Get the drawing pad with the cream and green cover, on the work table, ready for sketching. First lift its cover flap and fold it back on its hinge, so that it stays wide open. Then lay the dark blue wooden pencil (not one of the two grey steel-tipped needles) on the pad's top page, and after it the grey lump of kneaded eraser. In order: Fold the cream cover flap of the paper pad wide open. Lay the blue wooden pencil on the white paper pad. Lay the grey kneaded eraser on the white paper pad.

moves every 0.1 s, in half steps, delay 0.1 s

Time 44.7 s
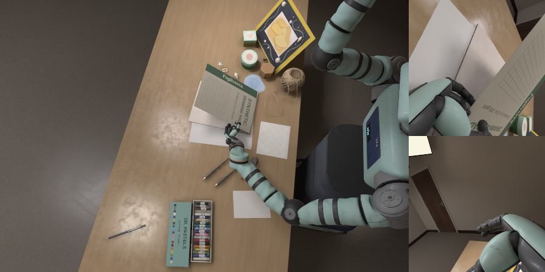C567 R573629444412546514516501599081t513490603i518589604m503590605e589676390 L524783388533487593556423469014t514479591i514442591m505463562e571757285

hold
hold
hold
L504494499
hold
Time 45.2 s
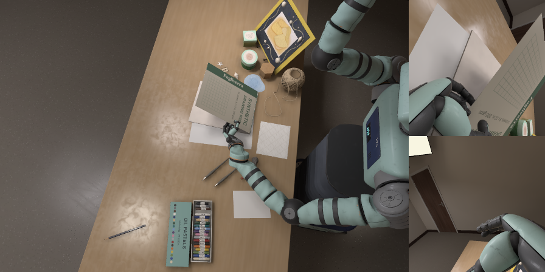C567 R573629444412546514516501599081t513490603i518589604m503590605e589676390 L523782389532488594559425470014t514479591i514442591m505463562e571756284

L504494501
Lm499501500
L504496499
hold
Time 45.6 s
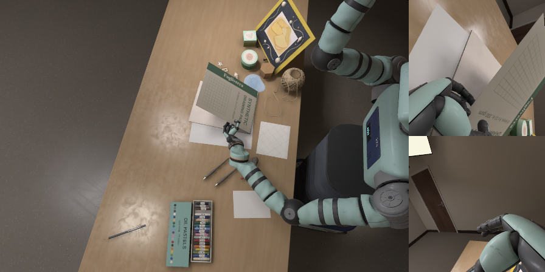C567 R573629444412546514516501599081t513490603i518589604m503590605e589676390 L523781389532488594559425470014t514479591i514442591m505464562e571756284

L508490498499498509500
L518476496495490529500
L530466494493486544500e483466453
L542462493500492544500m500499500e488474458
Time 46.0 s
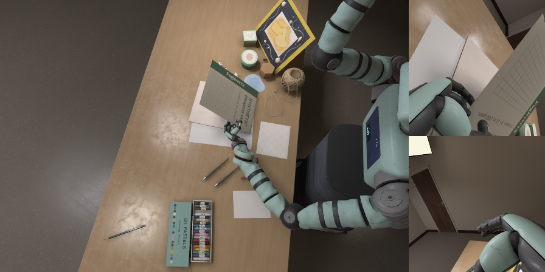C567 R573629444412546514516501599081t513490603i518589604m503590605e589676390 L525779388528495596571434476013t514479591i514442591m504464562e569755280

L547466491502500539500
L549472488504506537500
L549476488504508537500
L549482488502508537500
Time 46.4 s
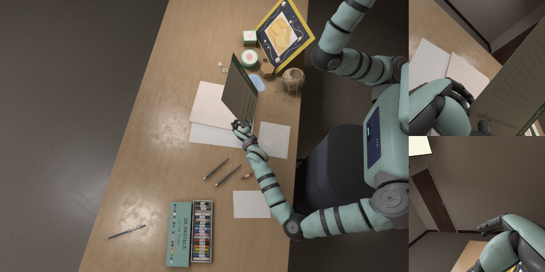C567 R573629444412546514516501599081t513490603i518589604m503590605e589676390 L535773386529503596587458475014t514479591i514442591m504463562e571756272

L548486486502510537500
L544494488504512537500
L539502489501512535500
L535508493496512533500
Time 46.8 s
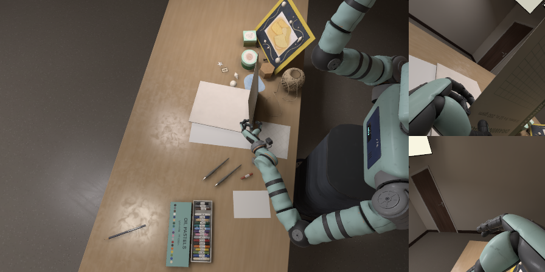C567 R573629444412546514516501599081t513490603i518589604m503590605e589676390 L544772383534511593593485468014t514479591i514442591m504463562e577762266

L534512493493514530500
L530516494491514530500
L528520497490514528500t500501500
L527522498492514528500
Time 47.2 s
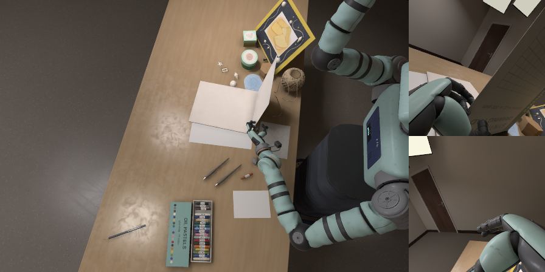C567 R573629444412546514516501599081t513490603i518589604m503590605e589676390 L551776382539525589591505459014t514479591i514442591m504463562e577761263

L527522498493516530500t500503500i500497500
L527524498491518530500
L525526500491518530500t500504500i500496500
L523528501493518530500t499504500i499496500m501500500
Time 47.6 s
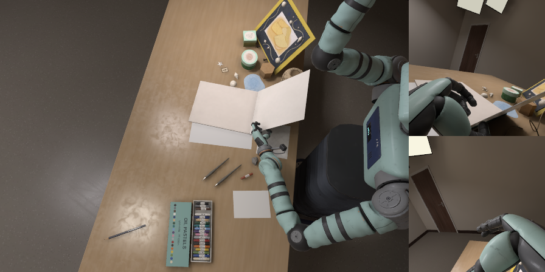C567 R573629444412546514516501599081t513490603i518589604m503590605e589676390 L557782381542540582582522447018t514482591i514439591m504463562e575758263

L521526500492518528500t499504500i499496500
L521524500494518525500t499504500i499496500e479474513
L517522501494514525500t500503500i500497500e482478514
L513522500495512523500t500503500i500497500e488484514
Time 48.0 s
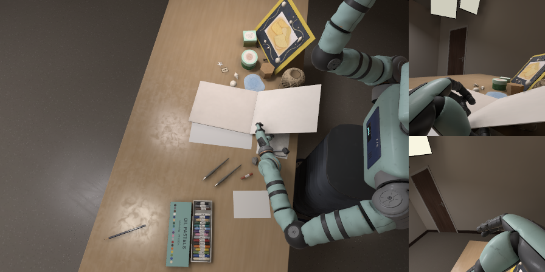C567 R573629444412546514516501599081t513490603i518589604m503590605e589676390 L561789381542552574569535436025t513487591i513435591m505463562e571754265

L513522500494512521500e490486514
L511522501494512521500e489486516
L510522499495510516500e490490514
L506514494495506512500e494490506
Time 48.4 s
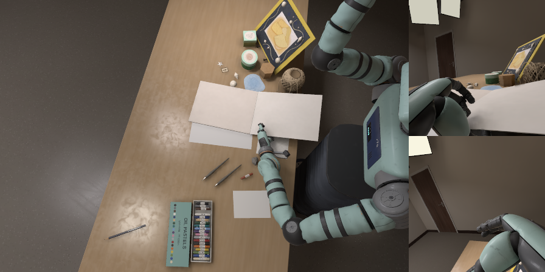C567 R573629444412546514516501599081t513490603i518589604m503590605e589676390 L563795381539562568556542429028t513489591i513433591m505463562e569751268

L502506487498504507500e495490497
L499500484499502503500
L498494480
L494482477
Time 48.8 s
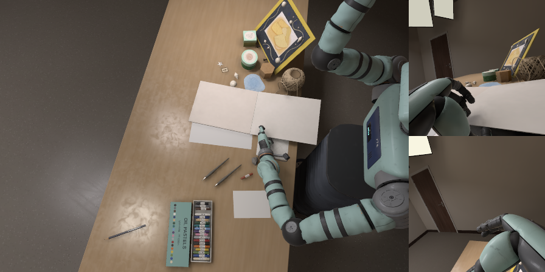C567 R573629444412546514516501599081t513490603i518589604m503590605e589676390 L563797378538565566553543427028t514489591i513432591m505463562e568750267

L494464477t500499500
L494436475t500496500i500503500m500500499
L496414474i500504500m499500500
L496406474t500496499i500504499m500500499
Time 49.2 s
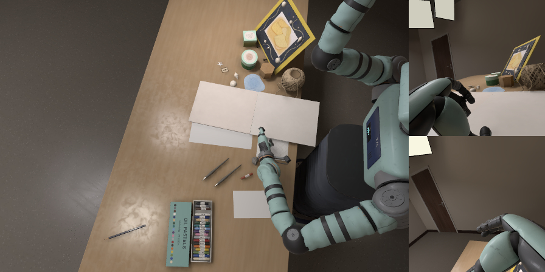C567 R573629444412546514516501599081t513490603i518589604m503590605e589676390 L561787372538565566553543427026t513487591i513434591m505463562e567744261

L497420478t500501500i500501500m500500501
L498456488t500499500i500502500
Lt500494499i501507499m500500498
Lt500499500i500500501m500501500
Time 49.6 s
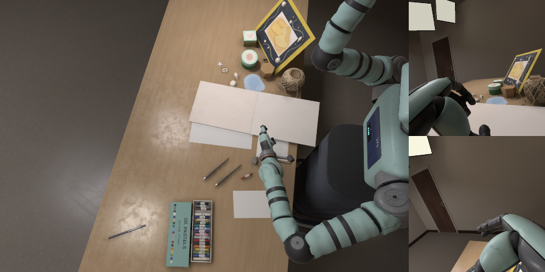C567 R573629444412546514516501599081t513490603i518589604m503590605e589676390 L560774368538565566553543427022t513485591i514437591m505463562e565732255

Lm500500501
Lm500500501
Li500499500
L492504496495496497500
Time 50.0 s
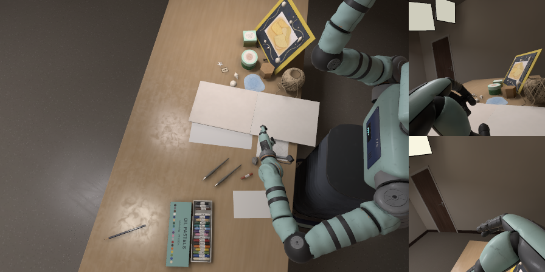C567 R573629444412546514516501599081t513490603i518589604m503590605e589676390 L560774368538564566553543427021t513484591i513437592m505463562e565732255

L459524484481482487500
L407546461464460474500
L347556426450434464500e482432510
L295544380447402459500e483410512
